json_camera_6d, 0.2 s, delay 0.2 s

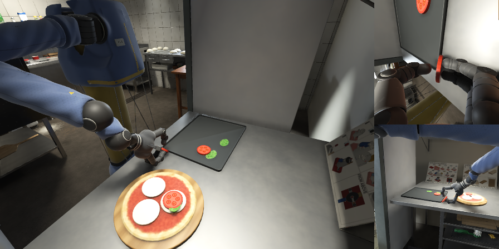R -108 105 763, 41 23 88, -31 95 -10, 21, tips 0 -23 158, 15 21 160, -15 21 160. Base. Camera 516, -4 -85 -52
{"arm": {"position": [-0.108, 0.105, 0.763], "rotation": [0.860, 0.230, -0.456, -0.308, 0.946, -0.104], "gripper": 0.021, "thumb": [0.000, -0.023, 0.158], "index": [0.015, 0.021, 0.160], "middle": [-0.015, 0.021, 0.160]}, "base": [0.000, 0.000, 0.000]}

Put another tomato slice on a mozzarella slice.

{"arm": {"position": [-0.109, 0.109, 0.764], "rotation": [0.858, 0.236, -0.456, -0.336, 0.930, -0.150], "gripper": 0.011, "thumb": [0.000, -0.017, 0.158], "index": [0.015, 0.015, 0.160], "middle": [-0.015, 0.017, 0.160]}, "base": [0.000, 0.000, 0.000]}
